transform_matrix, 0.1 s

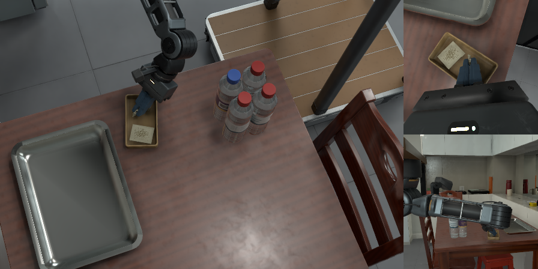R 821 321 791, 55 27 -79, 44 -90 1, 5. Camera 970 926 2198, -19 -32 -93, -94 34 7
matrix: 0.704 0.443 0.555 0.821 0.354 -0.897 0.266 0.321 0.615 0.009 -0.788 0.791; gripper: 0.005

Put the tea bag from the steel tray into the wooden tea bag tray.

matrix: 0.705 0.443 0.554 0.821 0.354 -0.897 0.266 0.320 0.615 0.009 -0.789 0.787; gripper: 0.045
